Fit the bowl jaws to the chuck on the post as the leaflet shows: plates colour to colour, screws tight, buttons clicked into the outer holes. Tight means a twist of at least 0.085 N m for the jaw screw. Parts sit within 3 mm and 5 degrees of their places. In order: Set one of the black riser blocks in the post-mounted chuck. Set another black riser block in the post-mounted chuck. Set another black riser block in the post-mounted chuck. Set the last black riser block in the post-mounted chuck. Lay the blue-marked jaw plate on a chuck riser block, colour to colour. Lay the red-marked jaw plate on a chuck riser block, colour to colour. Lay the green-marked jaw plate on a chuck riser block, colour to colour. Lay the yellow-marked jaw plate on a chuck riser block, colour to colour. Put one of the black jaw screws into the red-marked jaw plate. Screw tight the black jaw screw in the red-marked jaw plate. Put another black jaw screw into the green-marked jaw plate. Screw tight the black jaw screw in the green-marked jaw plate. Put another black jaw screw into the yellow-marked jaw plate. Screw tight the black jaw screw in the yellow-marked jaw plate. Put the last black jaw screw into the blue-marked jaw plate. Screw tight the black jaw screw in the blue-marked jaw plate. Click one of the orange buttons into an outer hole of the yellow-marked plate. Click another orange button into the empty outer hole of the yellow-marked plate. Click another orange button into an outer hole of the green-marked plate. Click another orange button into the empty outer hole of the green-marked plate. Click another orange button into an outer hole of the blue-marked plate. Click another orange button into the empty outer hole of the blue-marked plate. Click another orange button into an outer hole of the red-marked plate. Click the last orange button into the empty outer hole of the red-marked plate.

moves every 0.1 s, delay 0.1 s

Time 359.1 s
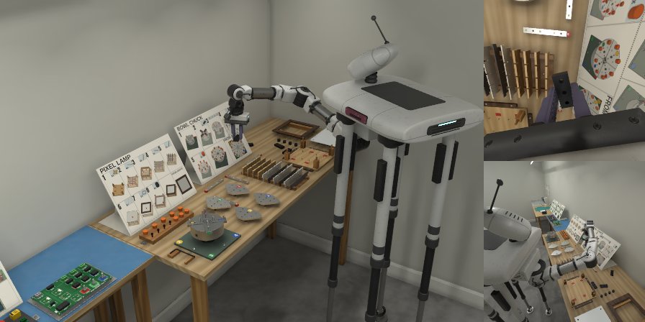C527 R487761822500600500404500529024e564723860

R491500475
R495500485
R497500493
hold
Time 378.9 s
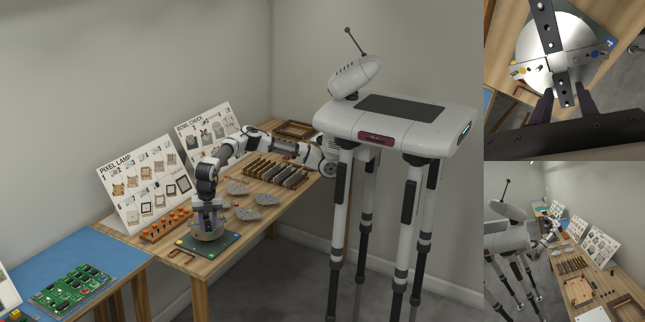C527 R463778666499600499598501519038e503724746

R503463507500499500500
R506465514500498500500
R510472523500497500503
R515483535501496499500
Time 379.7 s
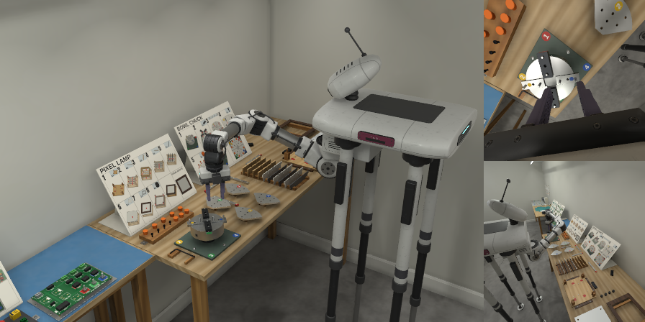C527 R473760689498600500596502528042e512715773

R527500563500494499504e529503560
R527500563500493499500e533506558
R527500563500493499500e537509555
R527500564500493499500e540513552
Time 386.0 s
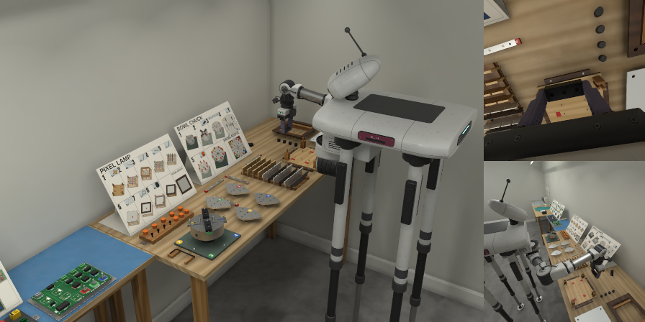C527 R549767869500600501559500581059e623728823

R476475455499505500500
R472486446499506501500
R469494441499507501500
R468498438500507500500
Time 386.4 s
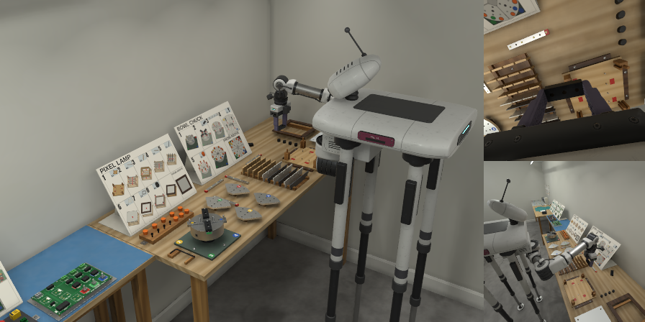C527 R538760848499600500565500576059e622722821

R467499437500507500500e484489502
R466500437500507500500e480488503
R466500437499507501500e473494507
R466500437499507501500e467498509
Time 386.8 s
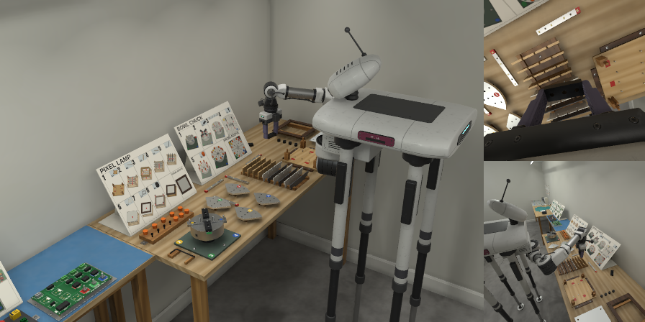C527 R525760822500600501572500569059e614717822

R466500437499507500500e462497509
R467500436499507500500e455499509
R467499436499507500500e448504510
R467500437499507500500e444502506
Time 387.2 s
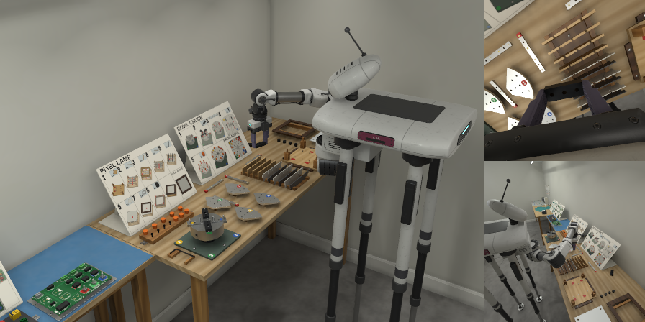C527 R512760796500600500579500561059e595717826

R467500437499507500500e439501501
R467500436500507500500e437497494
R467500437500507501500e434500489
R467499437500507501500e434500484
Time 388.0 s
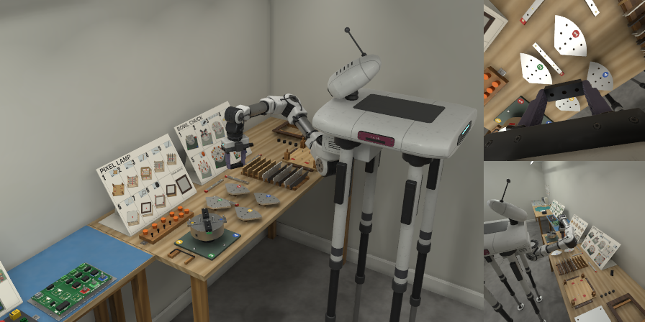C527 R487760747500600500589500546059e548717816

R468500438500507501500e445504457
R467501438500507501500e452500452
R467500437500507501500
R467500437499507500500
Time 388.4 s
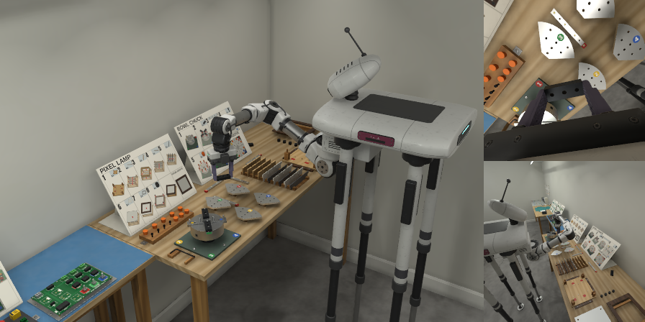C527 R472760718500600500594500535059e521717791

R467500438499507500500
R467500439500507501500
R468500440500507501500
R471501446500507501500
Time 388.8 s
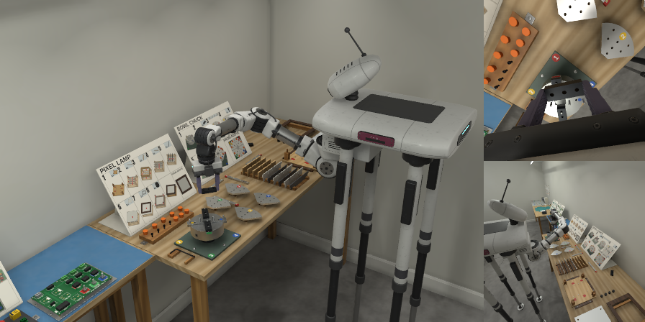C527 R461760695501600500596500527059e511716772

R474503454500506501500
R480509466500504501500
R486515476500503501500
R490521487
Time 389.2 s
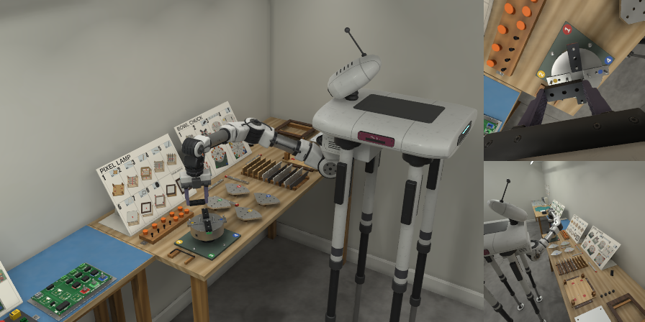C527 R451763676500600500598500520059e504720747

R495523494
R498521499
R499516500
R499509501
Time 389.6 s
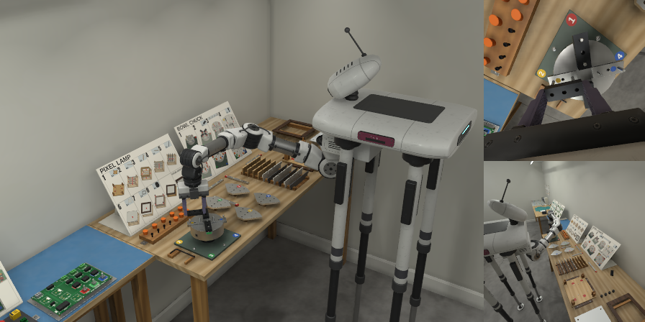C527 R450772674500600499598500519059e503724746

hold
hold
hold
R500504500
R499508500
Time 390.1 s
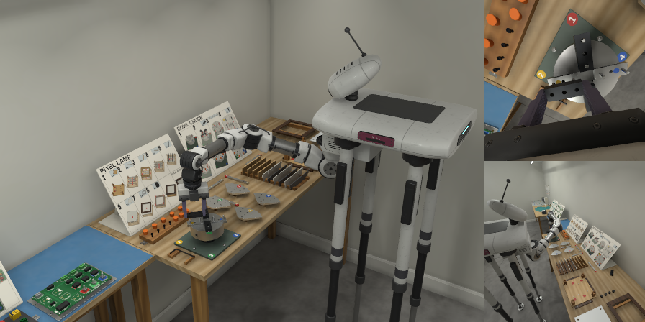C527 R450773675500600499598500519059e503724747

R499510501500501500500
R499508501
R500505500
hold
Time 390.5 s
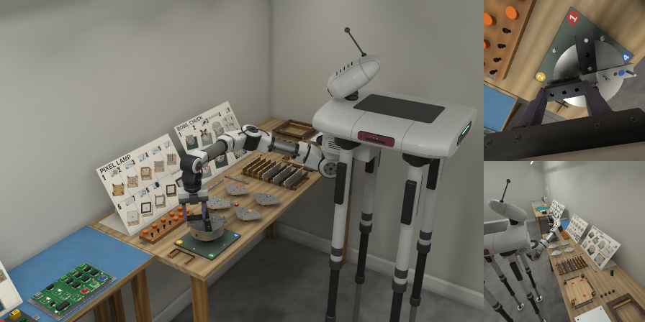C527 R449777675500600499598500518059e502726747

hold
hold
R500502500
R500506500
R500508500
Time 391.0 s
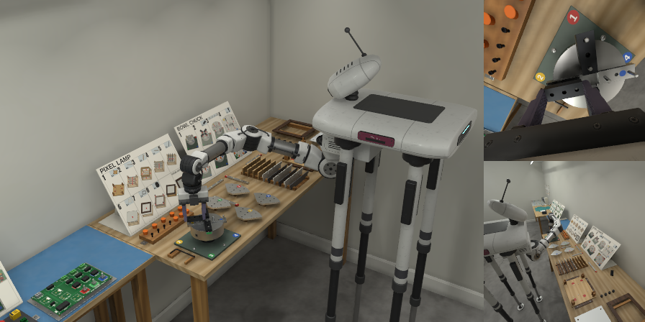C527 R449778675500600499598500518059e502726747

R500507500500500500514
hold
hold
hold
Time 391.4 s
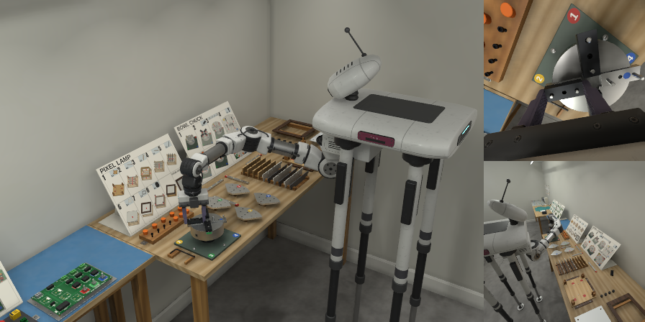C527 R449780675500600499598500518062e502727748

hold
hold
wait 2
R500490500
R500479501
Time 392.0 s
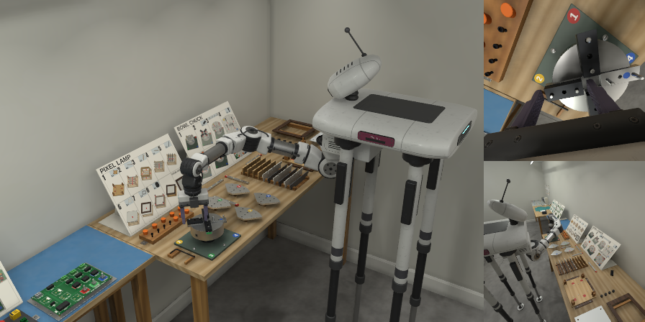C527 R449780675500600499598500518073e502727747

R501467503500499500500
R502462507500498500500
R505465515500497501500
R507473525500496501497
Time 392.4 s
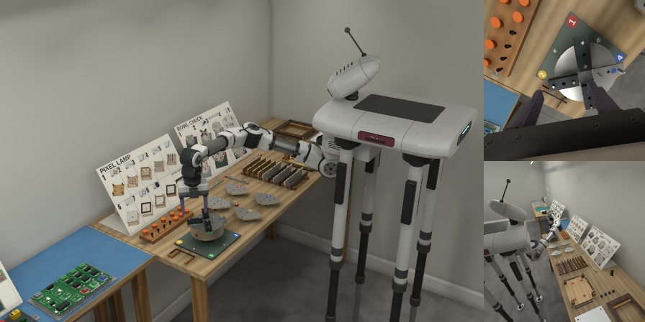C527 R450768676500600499598500520073e504722747

R511483537499493502500e509491541
R514492547499490502500
R517497556500489502500
R519499561500488503500
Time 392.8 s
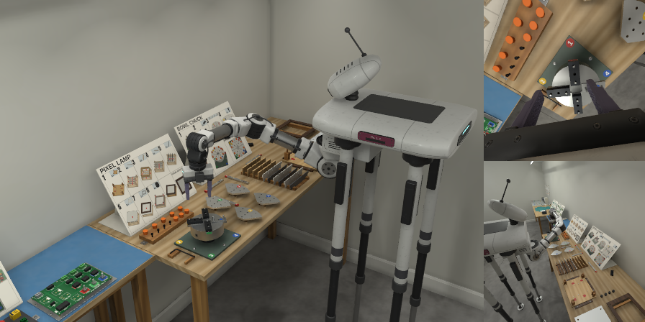C527 R455760693496600498595504531070e510717769

R521499565500487503496
R521499566500487503494e532504562
R520500566500487503500e535508558
R520500565501487503500e539510554
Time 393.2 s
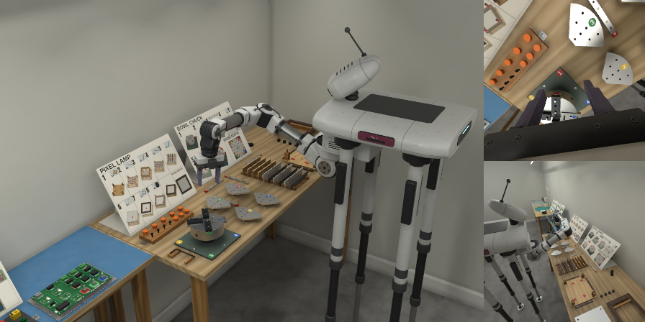C527 R463760719491600497588509547064e523718795

R520500566501487503500
R520500565501487503497
R520500565501487503500
R521500565502487503500e548518538
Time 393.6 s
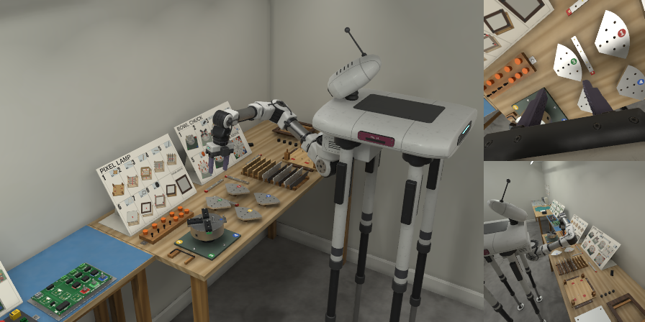C527 R471760746486599496577513563061e542723815

R521500566502487503500e549521534
R520501565502487503496e549524530
R520501565502488504500
R520500565502488504500
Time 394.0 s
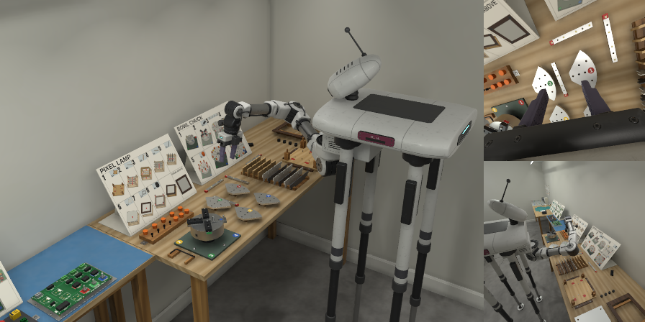C527 R480760773482598496563515577057e562732827

R521500565502487503500
R521500565502487503496
R521501565503487504500e545515508
R521501565503487504500
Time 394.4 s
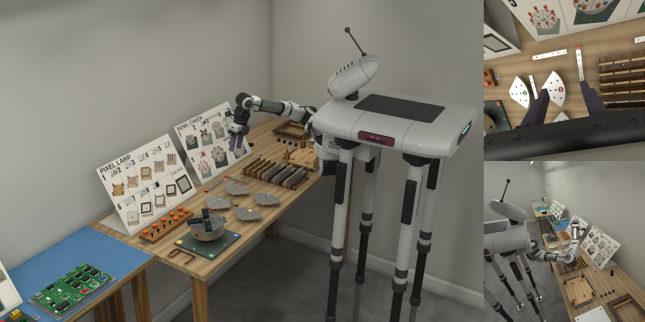C527 R488760800477597494547516587053e581740833

R521501565503487504500e540503501
R520500565503488504496e536500499
R521500565504488504500
R521500564504487504500
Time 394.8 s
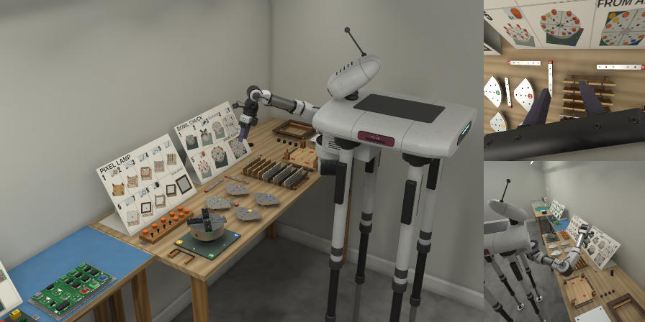C527 R496760827472596494530515594049e595742833

R521501565503487504500
R520501565503487504496
R521501564504488504500
R521501564505488504500
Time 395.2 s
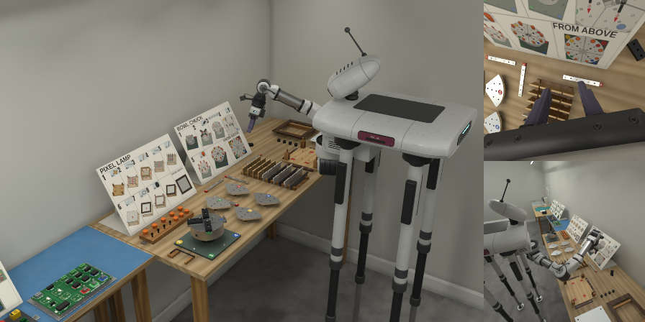C527 R505760854468594492511512599045e600746833

R520501564505488504500
R519502563504488504496
R516506559504488504500
R512512553504489504500
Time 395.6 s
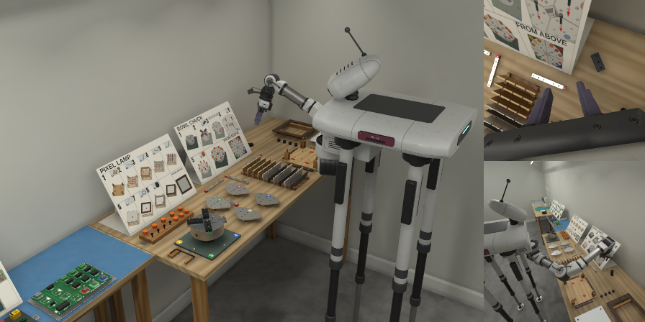C527 R513760880463593492494506600041e596745833

R504521542504492503500
R497529532503494502500
R489538521503495501500
R484545512502497501500
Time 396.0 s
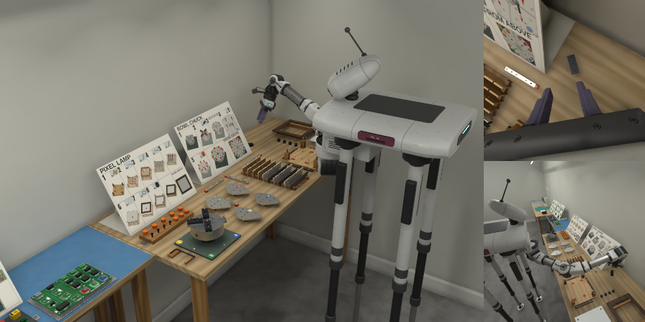C527 R515769897460591491482502598041e587747834

R481544504
R483539500
R486529497501499500500
R491520498
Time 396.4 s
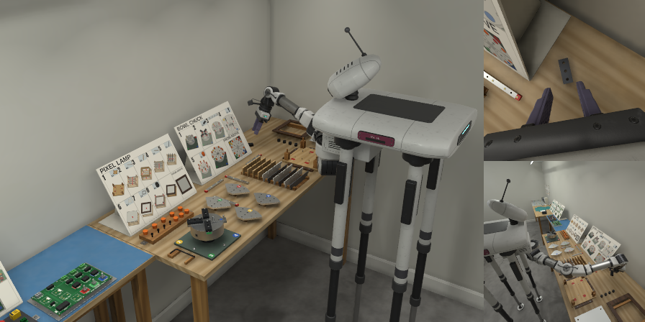C527 R508787899460591492481501598041e584755834

R496510499
hold
hold
hold
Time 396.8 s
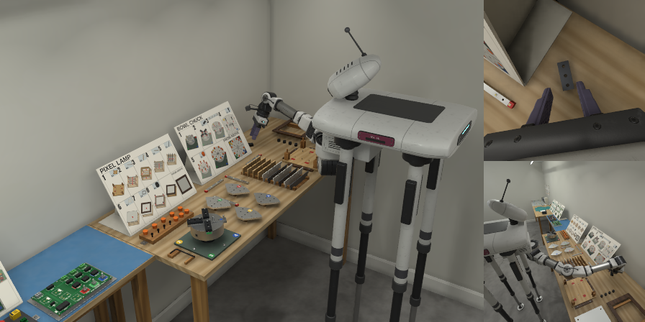C527 R506790898460591492480500598041e584757834

R494506500
R489514501
R486520500
R488521499
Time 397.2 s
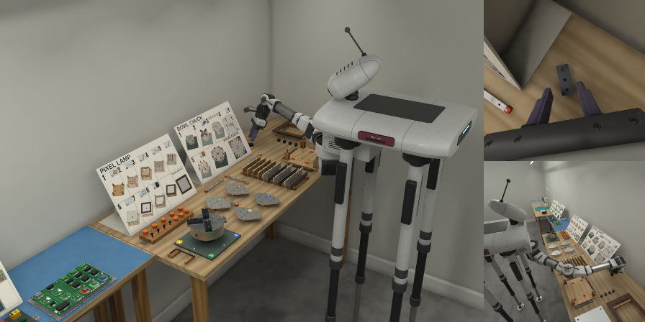C527 R503795898460591492480500598041e581758834

R491518499
R494513499
R497507499
hold
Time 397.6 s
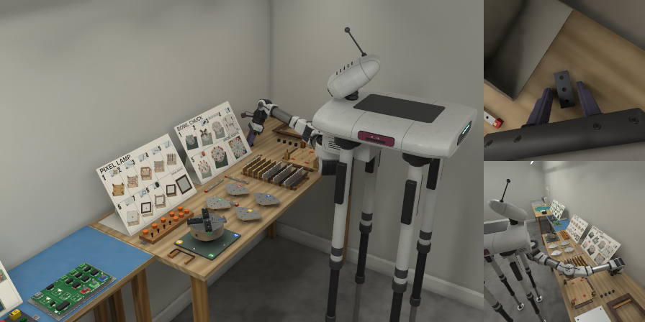C527 R500801898460591492480500598041e579761833

R500500500
hold
R500500500500500500460
R500500500
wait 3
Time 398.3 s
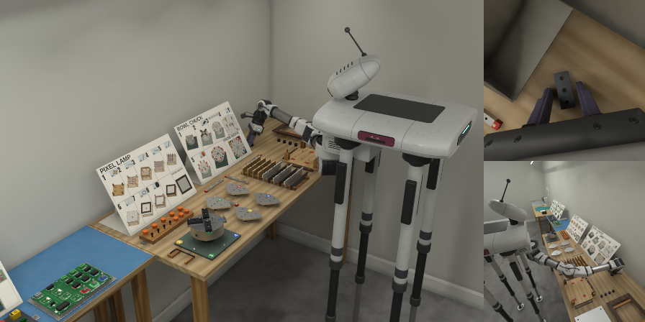C527 R500801898460591492480500598026e579761833

hold
R501498500
R504491501
R508481502
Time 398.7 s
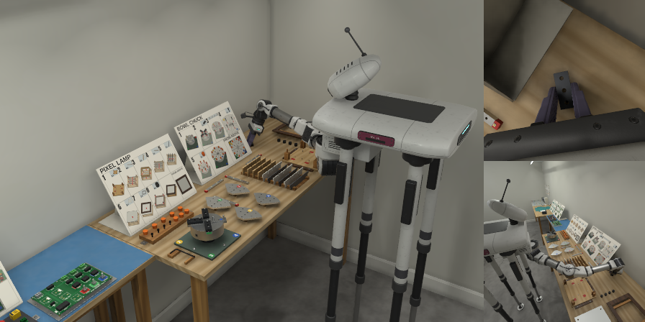C527 R500801898460591492480500598024e579761833

R513468503
R518459504
R522449504500499501500
R524445502500498500500
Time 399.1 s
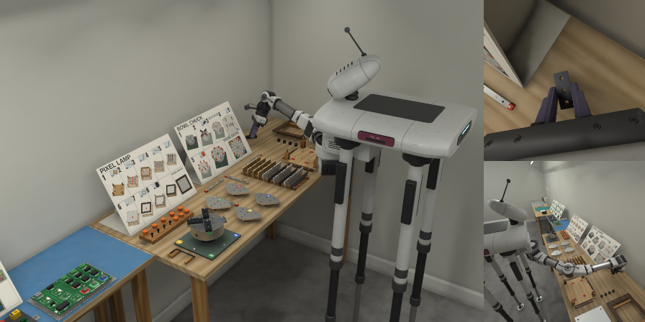C527 R507784900460591492479500598024e583753834

R521447495502495499500
R515453487504491498500
R509464477507485497500e516489499
R504473467508480496500
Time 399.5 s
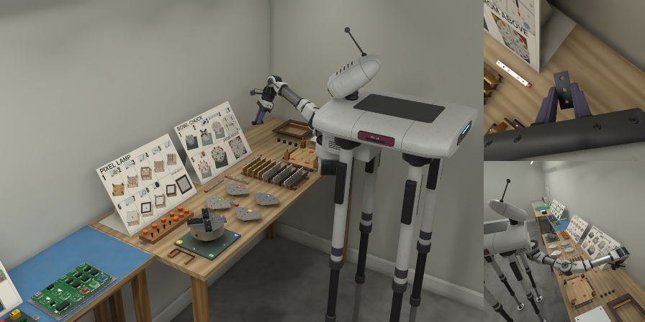C527 R514765894463593493467495594024e588744833

R497482457510475496500
R492488449510471495500e521490497
R488495444510468494500e515487497
R487498442510467493500e511481496
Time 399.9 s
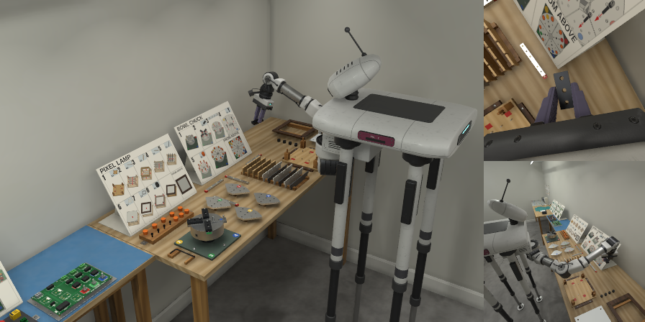C527 R512760875473596495433486573024e596740833

R486500442509467493500e505482496
R486499442508467493500e501476495
R486500442506467493500e494480496
R485500441505466492500e486486498
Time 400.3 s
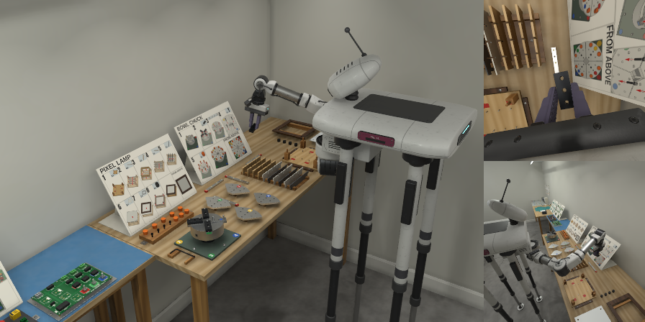C527 R507760851486599497407487533024e597732831

R485500441504466492500e482488498
R485499442503466492500e480479495
R486499442502466492500e477479494
R486498442501466492500
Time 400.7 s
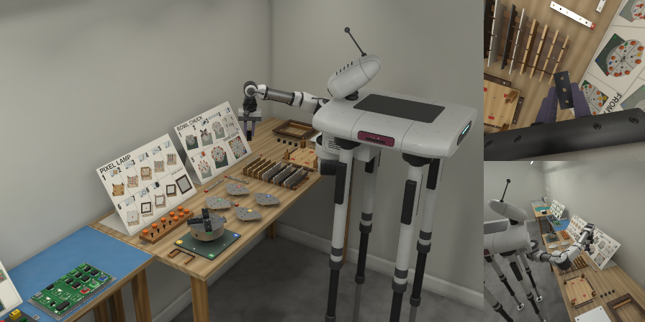C527 R501760827498600499401498485024e589725829

R486499442500467492500
R486499442499467491500
R486499442499467491500
R486499442498466491500
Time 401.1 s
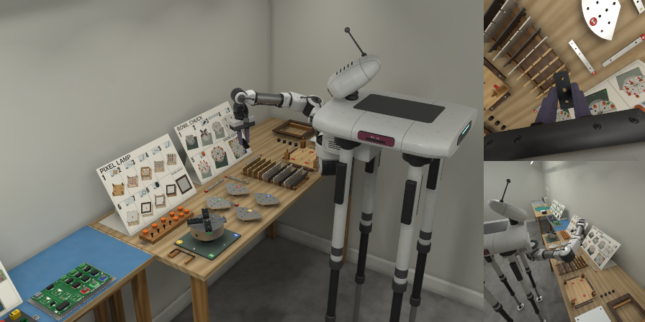C527 R496760803511599501420510441024e573723827

R487499442496467491500
R487499442495467490500e454491482
R486499442494468490500e455486477
R486499442493468491500e452492474
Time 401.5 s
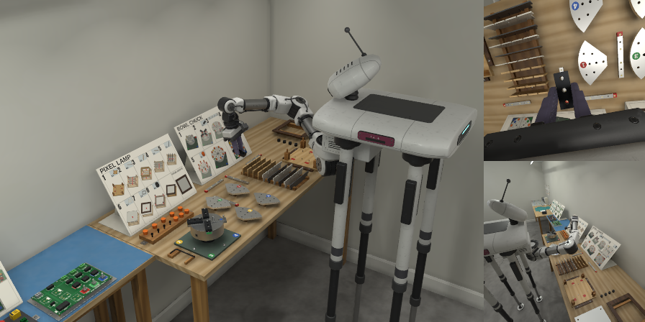C527 R491760782523597504453514413024e558721822

R487499443492469491500
R487500445492470490500
R488500451492473491500e457505471
R490499458493477493500e468497472
